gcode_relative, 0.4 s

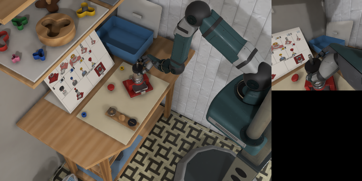R 607 125 167, 48 63 -61, 79 -61 0, 43, tips 15 7 124, 15 86 125, 6 44 73. Base. Camera -164 872 1426, 43 -40 -81, -69 -72 -1

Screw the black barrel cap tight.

G91 G1 X1.2 Y0.8 Z0.4 A-8.4 B5.6 C4.5 S35.4
M100 (thumb) 0.0 3.2 0.0
M100 (index) 0.0 -3.0 0.0
M100 (middle) 0.0 -1.0 0.0
